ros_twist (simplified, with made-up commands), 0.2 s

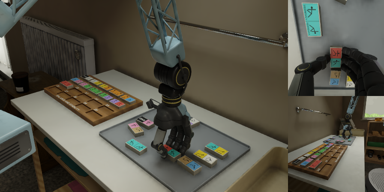R 557 -277 792, 3 -1 -100, 96 -26 4, 31, tips 0 -29 175, 30 25 178, 0 26 178, -30 27 178. Camera -145 -607 1365, 76 47 -44, 53 -85 1

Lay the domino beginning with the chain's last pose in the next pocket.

twist: {linear: {x: 0.000, y: 0.000, z: 0.024}, angular: {x: 0.00, y: 0.00, z: 0.00}}
gripper: {position: 0.016}
thumb: {thumb_x: 0.000, thumb_y: 0.013, thumb_z: -0.003}
index: {index_x: 0.000, index_y: -0.006, index_z: -0.002}
middle: {middle_x: 0.000, middle_y: -0.013, middle_z: -0.003}
ring: {ring_x: 0.000, ring_y: -0.016, ring_z: -0.006}
